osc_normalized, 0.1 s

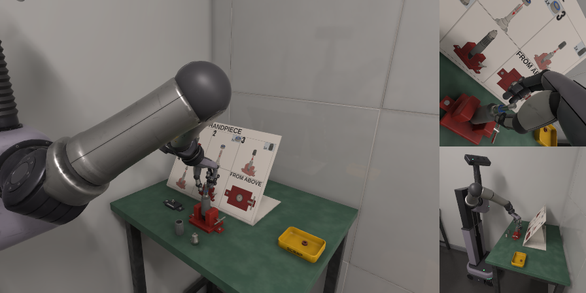R 481 -105 133, 0 0 -100, 99 -13 0, 22, tips 12 22 105, 20 54 105, 5 57 105, -8 35 47. Camera -43 -605 509, 72 61 -32, 65 -76 1

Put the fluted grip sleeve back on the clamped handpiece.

[-0.044, 0.013, 0.063, 0.001, 0.000, -0.077, 0.07, 0.000, 0.000, 0.000, 0.000, 0.000, 0.000, 0.000, 0.000, 0.000, 0.000, -0.003, 0.009]
